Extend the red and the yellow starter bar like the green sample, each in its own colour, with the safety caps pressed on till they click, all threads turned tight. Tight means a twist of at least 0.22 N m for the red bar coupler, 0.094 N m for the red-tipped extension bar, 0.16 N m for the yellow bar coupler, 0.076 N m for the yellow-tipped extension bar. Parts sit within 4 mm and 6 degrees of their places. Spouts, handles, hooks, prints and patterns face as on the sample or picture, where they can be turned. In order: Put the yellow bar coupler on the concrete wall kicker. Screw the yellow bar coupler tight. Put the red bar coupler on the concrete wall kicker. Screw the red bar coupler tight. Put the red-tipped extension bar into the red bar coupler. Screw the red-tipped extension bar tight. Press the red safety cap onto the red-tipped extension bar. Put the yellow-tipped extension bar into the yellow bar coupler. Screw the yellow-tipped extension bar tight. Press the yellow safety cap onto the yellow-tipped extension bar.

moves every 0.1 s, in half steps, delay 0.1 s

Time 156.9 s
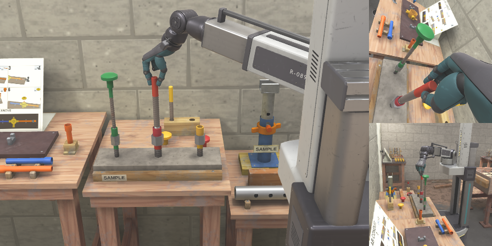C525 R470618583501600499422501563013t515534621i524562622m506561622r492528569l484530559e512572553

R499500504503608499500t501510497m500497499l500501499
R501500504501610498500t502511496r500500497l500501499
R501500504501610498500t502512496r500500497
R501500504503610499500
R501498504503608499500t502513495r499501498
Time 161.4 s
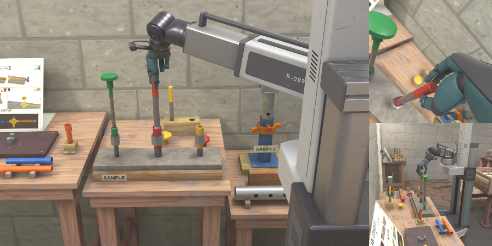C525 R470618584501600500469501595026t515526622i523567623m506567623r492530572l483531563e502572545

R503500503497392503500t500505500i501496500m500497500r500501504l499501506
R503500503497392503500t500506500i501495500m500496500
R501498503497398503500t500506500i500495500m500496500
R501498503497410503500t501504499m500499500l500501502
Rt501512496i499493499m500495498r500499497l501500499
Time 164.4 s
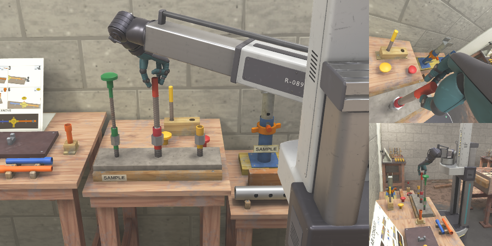C525 R470619584500600500572500569027t515526622i524569623m506568622r492530574l482531566e474572550

R503498503500396500500r500501503l500501502
R503500503499392502500l500501502
R501500503499392502500
R502498501499392502500l500500502
R502498501499392504500l500500501
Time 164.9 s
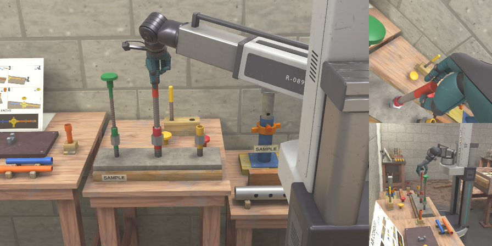C525 R470619584501600499488501599027t515526622i524569623m506568622r491531578l482533569e497573544

R503498503499392504500l500500501
R502498505499392504500t500504500i500496500m500498501l500500501
R503498503499392504500t500505500i500494500m500496501
R503498503499398504500t500505500i500494500m500496500
R503498503497410503500t500504499i499497499
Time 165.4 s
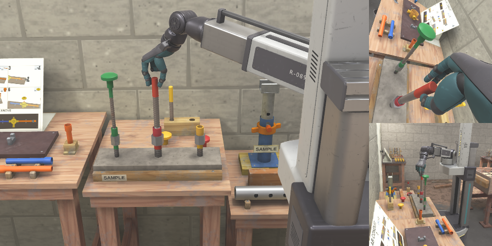C525 R470619583501600500411501546022t515529622i524566623m506567623r492531578l482532570e514573558

R501498503497452501500t501514495i498493498m500493497r500499497l501500498
R501498503499516502500t502519492i498490497m499491496r500499496l502499496
R501498503500568500500t501519493m499492497r500499496
R501498503500594500500t502520491i499490497m499493497r500499496l502499496
R501498503500604500500t502522491i498489497m500492497r500499496l501499496
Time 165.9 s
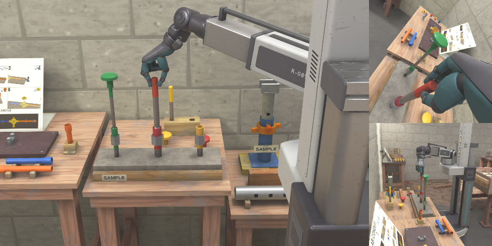C525 R470619583501600500405501531013t516533621i523562622m506561621r492530575l483532567e515573562

R501498503502608501500r500499496
R501498504503608499500t502520492r500499496l501499496
R501498504503608499500t502518493i499490498m500493498r500499496l501500496
R501498504503608499500t502516494i499491498m500495498r500499496
R501498503503610499500t502514495i499493498m500496498r500499496l500500498
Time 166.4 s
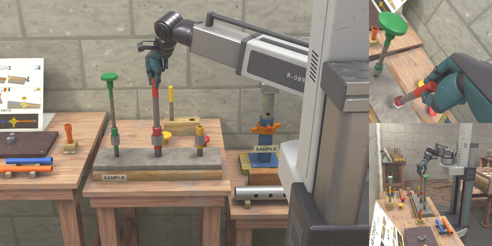C525 R470619583500600499480501598013t515533621i524561623m506561622r492529569l484530560e497573543

R501498504503610499500t502510497i499496499m500498499r500500496l500500498
R501498504501608498500t502507498i499497500m500499500
R501498503501602498500t501504499i500499500m500499500r500500499
R501498503501590498500t500501500i501500500m500499500r500500502l500500501
Rt500500499i500501500m500500499
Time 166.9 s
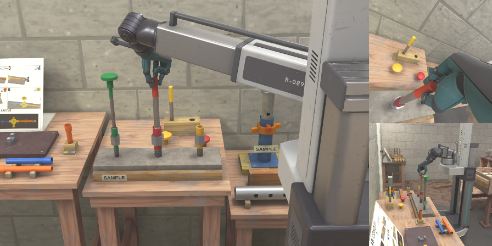C525 R470619583499600500562501579015t515532622i524561623m506562622r492528566l483530557e478572547

R503498503499486497500
R503498503498434499500t501500499m500501499
R503498503498406499500t501499500i500501500
R503498503500396500500t500495500i500505500m500506500l500500501
R503500503499392502500i500506500m500506501r500500503l500500502
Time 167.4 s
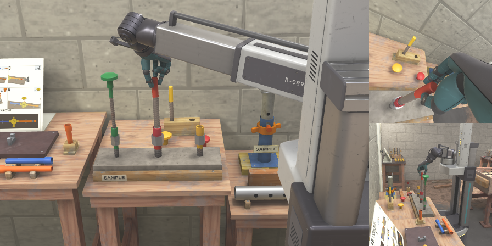C525 R470619584500600500545500589018t515530621i524562623m506563621r492528568l483530558e482572545

R502500501499392502500m500504501l500501508
R502498501499392502500t500499501r499502508
R501498503499392502500r499503506l499501506
R503500503499392504500r499502505
R503500503497392503500t501504500i500497500m500498500r500502503l500501505
